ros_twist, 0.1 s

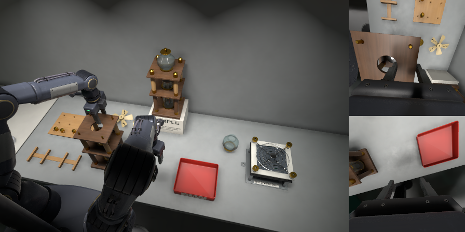R 328 -260 1051, 0 0 -100, -21 -98 0, 70. L 470 22 1087, 0 0 -100, 100 0 0, 50. Base. Camera -116 -468 1887, 63 15 -77, 21 -98 -2

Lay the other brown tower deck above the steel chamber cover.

right_twist: {linear: {x: 0.000, y: 0.000, z: 0.000}, angular: {x: 0.00, y: 0.00, z: 0.00}}
right_gripper: {position: 0.070}
left_twist: {linear: {x: 0.000, y: 0.000, z: 0.000}, angular: {x: 0.00, y: 0.00, z: 0.00}}
left_gripper: {position: 0.070}
cmd_vel: {linear: {x: 0.000, y: 0.000}, angular: {z: 0.00}}
